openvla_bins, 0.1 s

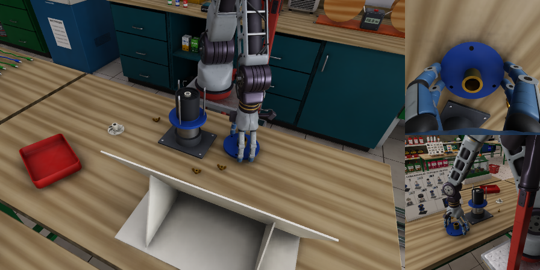R 133 31 867, -3 75 66, 8 66 -75, 114, tips 19 -65 148, 18 65 148, -18 65 148, -18 -65 148. Base. Camera 611, 3 -75 -66

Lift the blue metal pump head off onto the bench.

128 129 128 128 128 128 231 128 128 128 128 128 128 128 128 128 128 128 128 128 128 128
